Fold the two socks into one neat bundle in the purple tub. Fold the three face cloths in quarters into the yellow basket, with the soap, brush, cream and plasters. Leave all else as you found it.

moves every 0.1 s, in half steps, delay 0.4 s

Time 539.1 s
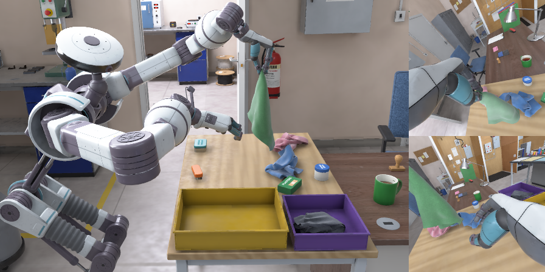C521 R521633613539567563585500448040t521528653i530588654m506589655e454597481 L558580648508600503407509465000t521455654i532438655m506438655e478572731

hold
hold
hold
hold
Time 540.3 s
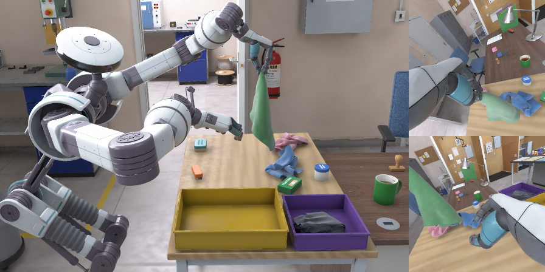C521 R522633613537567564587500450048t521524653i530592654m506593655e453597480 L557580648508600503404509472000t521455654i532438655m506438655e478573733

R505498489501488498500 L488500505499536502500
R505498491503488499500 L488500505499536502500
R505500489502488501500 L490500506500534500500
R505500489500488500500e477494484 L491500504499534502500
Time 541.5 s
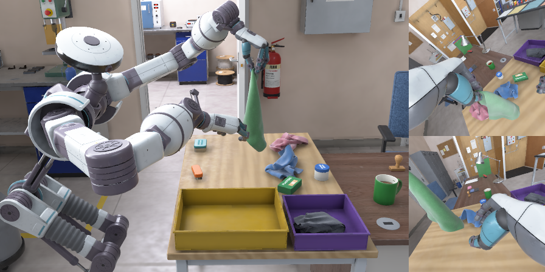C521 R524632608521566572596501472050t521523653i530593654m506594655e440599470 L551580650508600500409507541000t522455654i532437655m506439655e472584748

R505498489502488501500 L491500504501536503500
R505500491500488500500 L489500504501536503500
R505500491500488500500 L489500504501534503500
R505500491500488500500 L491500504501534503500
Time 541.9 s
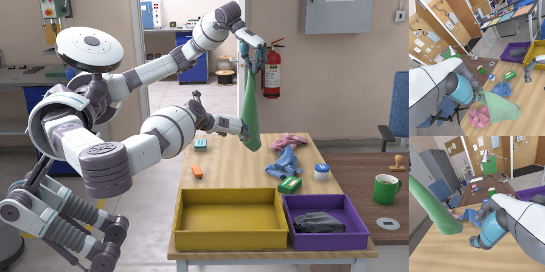C521 R524632606515566573598500480050t521523653i530593654m506594655e437599468 L549580651507600499422506562000t522455654i532437655m506439655e471587749

R505498489502488501500e489492495 L491500504501536503500
R505498491502488501500e491490495 L491500504501536503500
R505498491503488499500 L489500504502536501500
R506498492501488498500 L489500504502534501500
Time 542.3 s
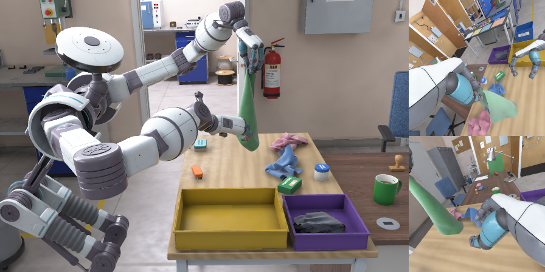C521 R525632604507566575599501490050t521523653i530593654m506594655e435599467 L546580652506600498442505581000t522456654i532437655m506439655e472590749

R505498491500488500500 L489502504501534503500
R505500491500488500500 L491500504501536503500
R506500492500488500500 L491500504503536504500e511500483
R506500492502488501500 L489500504504536502500
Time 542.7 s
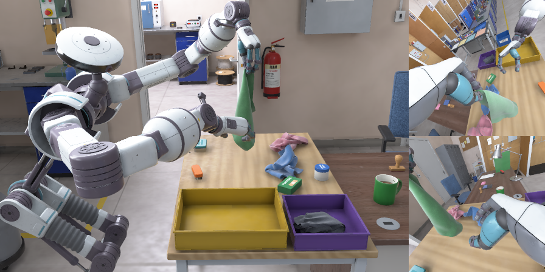C521 R526632603502565576600500497050t521523653i530593654m506594655e433598466 L544580653505600498462504592000t523456654i532437655m506440654e474592747

R505498491502488501500 L489498504502534501500
R505498491500488500500e500498500 L490500502501536503500
R505500491500488500500e502498501 L491500504503536504500
R506500492500488500500e504502502 L489500504504536502500
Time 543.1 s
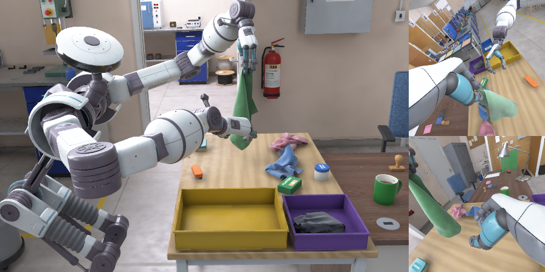C521 R527632601494565576600501507050t521523653i530593654m506594655e433598466 L542580654503600498489502599000t523456654i532437655m506440654e477593743

R505502491502488501500e501508498 L489502504504534502500
R505496491502488501500 L490500502502534501500
R505498491500488500500 L490500502501536503500e512484477
R506498492500488500500 L489498504503536504500e504470484
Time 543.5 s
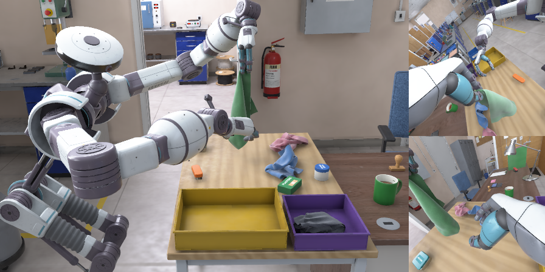C521 R527631599488565575599501515050t521523653i530593654m506594655e433598466 L540580655502600498514502599000t524455654i532437655m506440654e480593739

R505498491501488498500 L488498505504534502500e502464487
R504498493503488499500 L489500504502532501500e498468490
R504496493502490501500 L493500501502528501500e498466490
R503502495499492502500 L495500502502522501500e496476494
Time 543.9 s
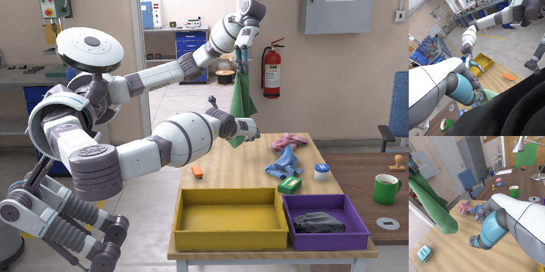C521 R528631598482565574597500523050t521523653i530593654m506594655e434600466 L538581655501600498536501593000t524455654i532437655m506440654e482590734

R504498497 L497498501502516501500
R501502498500498500500 L496500503e499492497
Le497490501
hold
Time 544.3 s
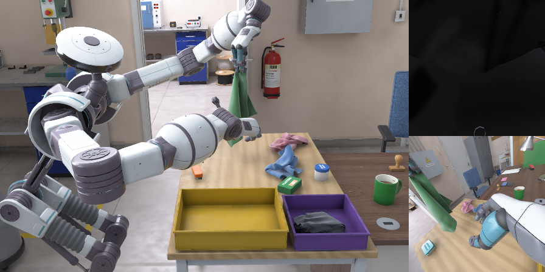C521 R529630596476564573595500531050t521523653i530593654m506594655e435602467 L536580656500600499556500583000t524455654i532437655m506441654e481584733

hold
hold
hold
hold
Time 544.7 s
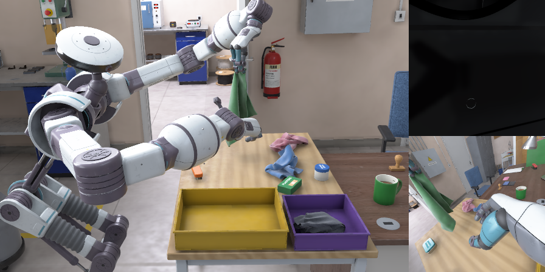C521 R529631596475564573595500532050t521523653i530593654m506594655e435603467 L535581656500600500559500581000t524455654i532437655m507441654e481583733

hold
hold
hold
hold
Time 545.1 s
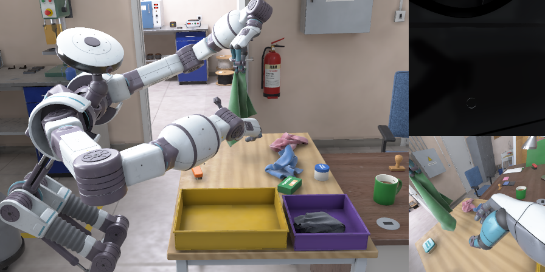C521 R529631596476564573595500532050t521523653i530593654m506594655e435603467 L535580656500600500559500581000t524455654i532437655m507441654e481583733

hold
hold
hold
hold
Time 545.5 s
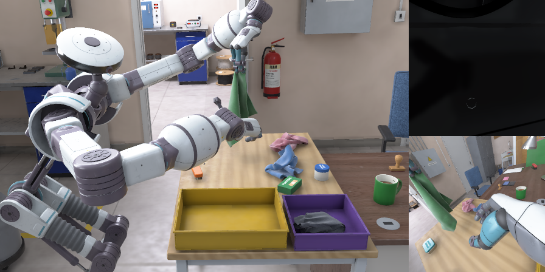C521 R529631596476564573595500532050t521523653i530593654m506594655e435603467 L535580656500600500559500581000t524455654i532437655m506441654e481583733

hold
hold
hold
hold
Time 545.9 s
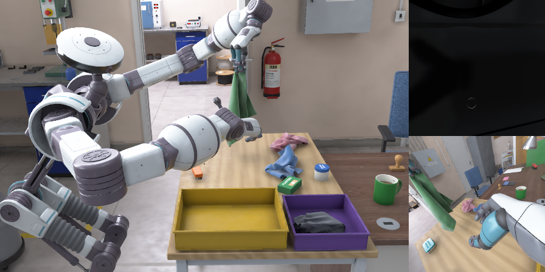C521 R529631596476564573595500532050t521523653i530593654m506594655e435603467 L535580656500600500559500581000t524455654i532437655m506441654e481583733

hold
hold
hold
hold
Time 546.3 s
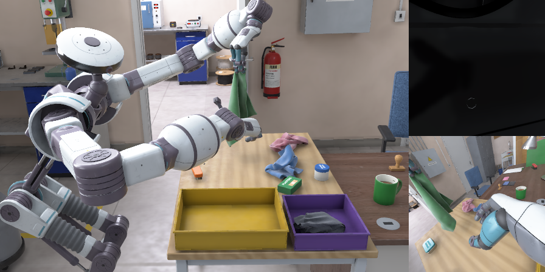C521 R529631596476564573595500532050t521523653i530593654m506594655e435603467 L535580656500600500559500581000t524455654i532437655m506441654e481583733

R511496505500496500500t500505500i500498500m500497500
R525492513502494501500i500496500m500495500
R538490522502490501500i500496500
R548488529502488501500t500503499i500499500m500499499
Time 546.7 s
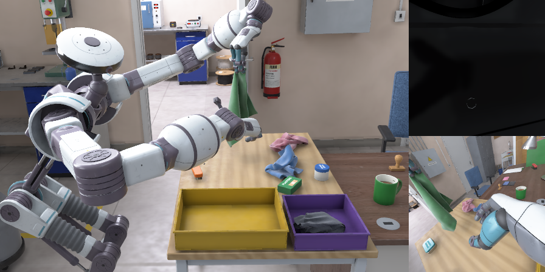C521 R529631596475564573595500532050t521523653i530593654m506593655e435603467 L535580656500600500559500581000t524455654i532437655m506441654e481583733

R556486535502486501500t500507499i500497500m500498500e565506544
R559484539502484501500t500499500i500501500m500499500e573502555
R559482543504482502500t500502500i500498500m500498500e575508560
R555484546504482502500t500497500i500500501m500501500e573506564
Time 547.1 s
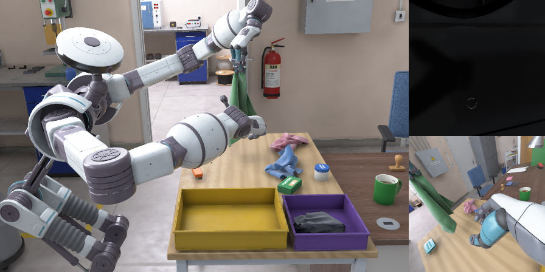C521 R535629600471563572593500538041t522528653i530589654m506589654e443604472 L535580656500600500559500581000t524455654i532437655m507441654e481583733

R552490549504484502500t500498500i500499500m500501500
R547486549503484499500
R539490551502484501500
R534490553504484502500
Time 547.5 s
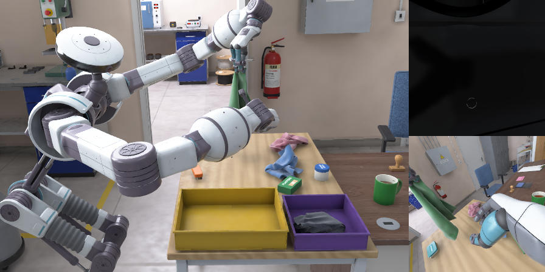C521 R548625609460561568586501550038t521530653i530588655m506588654e458606484 L535580656500600500559500581000t524455654i532437655m507441654e481583733

R528492555504484502500
R523496557502484501500e549504567
R516496557504484502500e543502565
R512496560504484502500e541504566
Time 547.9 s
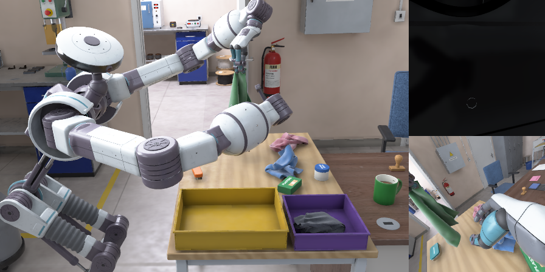C521 R555623618452560564581501559040t521528653i530588654m506589654e471608497 L535580656500600500559500581000t524455654i532437655m507441654e481582733

R511498562504484502500e539506569
R509498565503484504500e539504574
R508498567503484504500e537504577
R508498569503484504500e534516583
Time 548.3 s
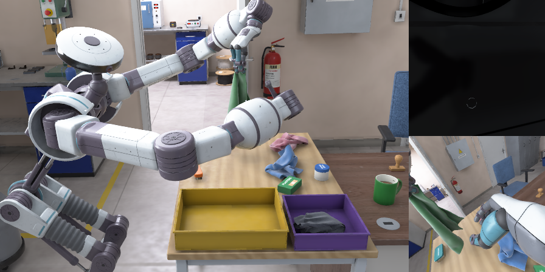C521 R558622629444557560573500568040t521528653i530588654m506589654e480609511 L535580656500600500559500581000t524455654i532437655m507441654e481582733

R508498564504486502500e531524581
R504500558504488502500
R501502546503490504500
R501498534502492501500
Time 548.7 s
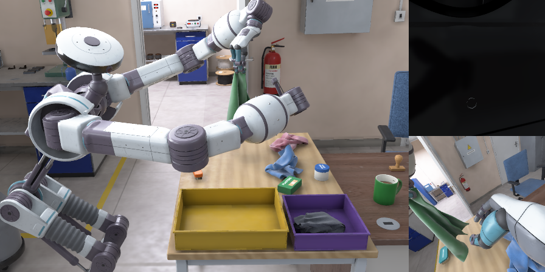C521 R560621645435555553563500577040t521528653i530588654m506589654e488610527 L535580656500600500559500581000t524455654i532437655m507441654e481582733

R500500518
hold
R500500500
hold
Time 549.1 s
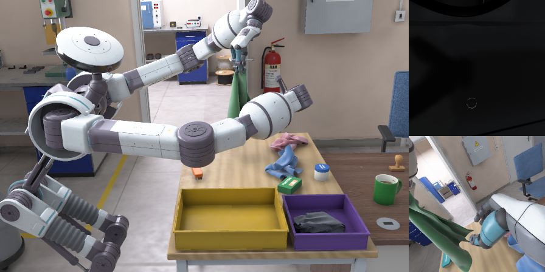C521 R560621653431553549558500582040t521528653i530588654m506589654e492613540 L535580656500600500559500581000t524455654i532437655m507441654e481582733

hold
hold
hold
hold
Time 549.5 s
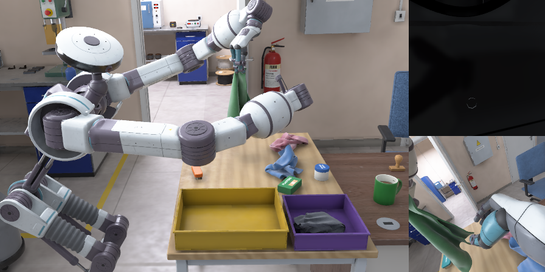C521 R560621653431553549558500581040t521528653i530588654m506589654e492613540 L535580656500600500559500581000t524455654i532437655m506441654e481582733

hold
hold
hold
hold
hold
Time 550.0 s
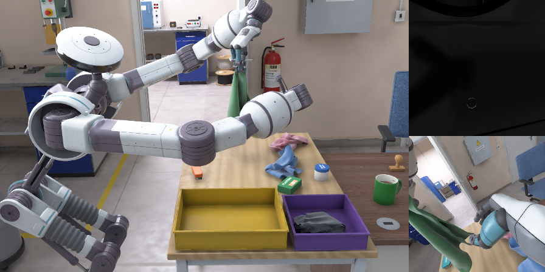C521 R560621653431553549558500581040t521528653i530588654m506589654e492613540 L535580656500600500559500581000t524455654i532437655m506441654e481582733

hold
hold
hold
hold
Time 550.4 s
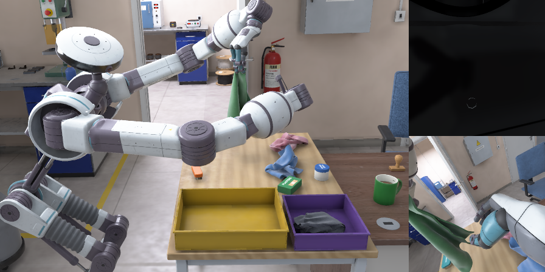C521 R560621653431553549558500581040t521528653i530588654m506589654e492613540 L535580656500600500559500581000t524455654i532437655m507441654e481582733

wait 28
R497504501
R494506504
R487510507
R485510508499500502500
R482514509
R478516511
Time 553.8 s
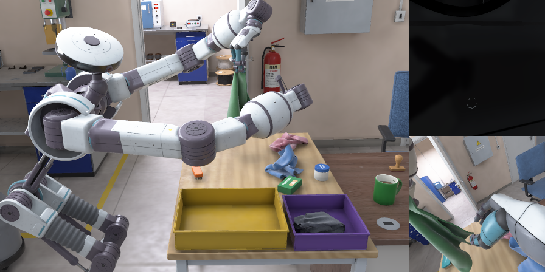C521 R560622654431553549558500581040t521528653i530588654m506589654e492614540 L535580656500600500559500581000t524455654i532437655m507441654e481582733

R478518513
R477516511
R479514510
R482514509e496504489
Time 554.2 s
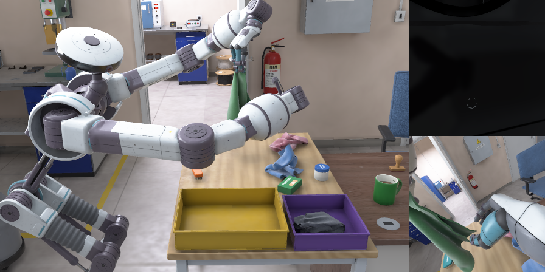C521 R555625656431553549558500581040t521528653i530588654m506589654e491616538 L535580656500600500559500581000t524455654i532437655m507441654e481582733

R487510509e497500492
R490506506
R494504504
hold
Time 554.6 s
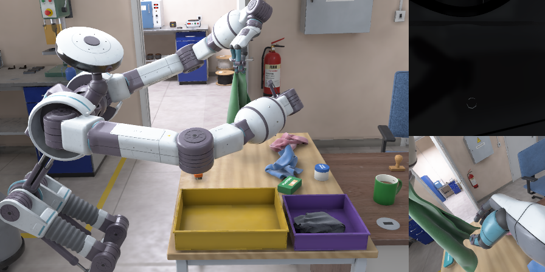C521 R552628658431553549558500582040t521528653i530588654m506589654e490618535 L535580656500600500559500581000t524455654i532437655m507441654e481582733

hold
hold
Rt500501500i500499500m500498500
Rt500504500i500496500m500495500
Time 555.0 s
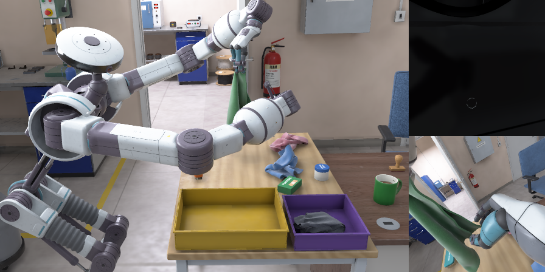C521 R550628659431553549558500581040t521528653i530588654m506589654e490618535 L535580656500600500559500581000t524455654i532437655m507441654e481582733

hold
Rt500504500i500496500m500495500
Rt500503500i500496500m500495500
Rt500503500i500496500m500495500
Rt500503500i500496500m500495500
Rt500503500i500496500m500495500
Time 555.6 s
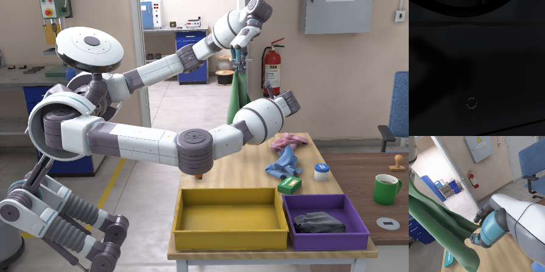C521 R550628659431553549558500581031t522532653i530584654m506584654e490618535 L535580656500600500559500581000t524455654i532437655m506441654e481582733

Rt500503500i500496500m500495500
Rt500504500i500496500m500495500
Ri500496500m500495500
Rt500504500i500496500m500495500
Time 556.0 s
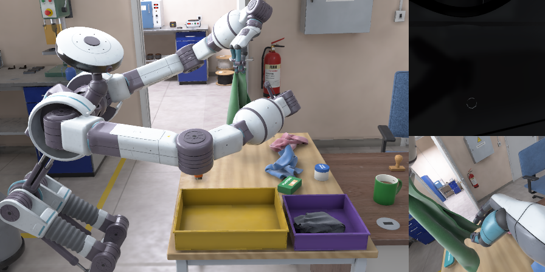C521 R550628659431553549558500581023t522535653i530579654m506577654e490618535 L535580656500600500559500581000t524455654i532437655m506441654e481582733

Rt499504500i500495500m500495500
Rt499504500i500495500m500495500
Rt500504500i500495500m500495500
Rt500504500i500495500m500495500
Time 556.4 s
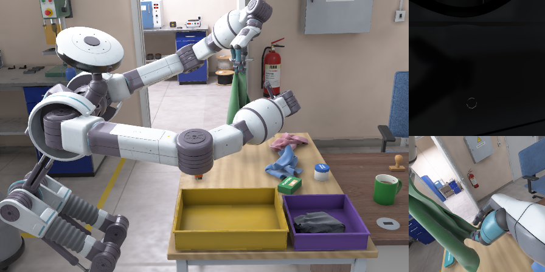C521 R550628659431553549558500581013t522539653i530574654m506571655e490618535 L535580656500600500559500581000t524455654i532437655m507441654e481582733

Rt500504500i500495500m500495500
Rt500504500i500495500m500495500
Rt500505500i500494500
Rt500507499i500494499
